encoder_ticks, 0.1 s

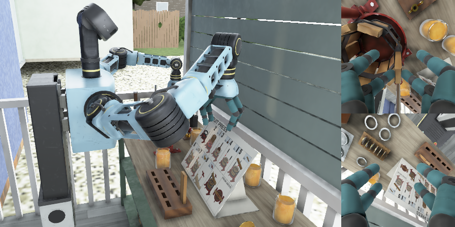R joints 134 71 -102 107 -67 114 91, 389 -332 435, 0 0 -100, -62 79 0, 57, tips 19 -37 131, 19 37 132, -19 36 131, -19 -36 131. L joints 118 60 -124 80 -75 83 -22, 519 409 253, 0 0 -100, 80 -61 0, 57, tips 19 36 131, 19 -37 131, -19 -12 130, -19 12 129. Torso joints 757. Base. Camera -13 -1028 742, 31 89 -34, 94 -33 2
3575,2853,888,3263,1289,3344,3086,57,19,-37,131,19,37,132,-19,36,131,-19,-36,131,3391,2728,632,2959,1196,2993,1796,57,19,36,131,19,-37,131,-19,-12,130,-19,12,129,757,0,0,2048

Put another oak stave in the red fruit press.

3575,2853,888,3263,1289,3344,3086,57,19,-36,131,19,37,131,-19,36,131,-19,-37,131,3361,2732,627,2964,1187,2956,1797,57,19,37,131,19,-37,131,-19,-6,128,-19,7,128,757,0,0,2048
